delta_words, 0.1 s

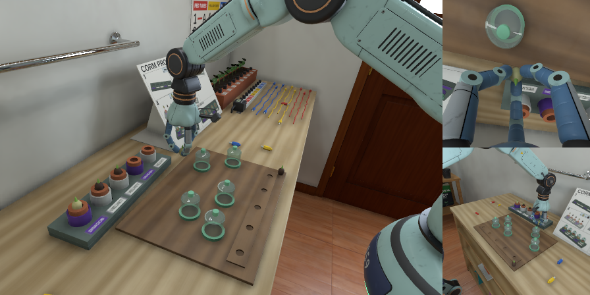R -71 410 689, 1 100 0, -59 0 -80, 14, tips 0 -15 146, 13 7 146, -13 8 146. Base. Camera 481, 5 49 87, 99 -11 0

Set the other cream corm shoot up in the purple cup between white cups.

R left 14 up 31 near 7 cw 2 close 14t500507497i490495495m510494495 B500500500
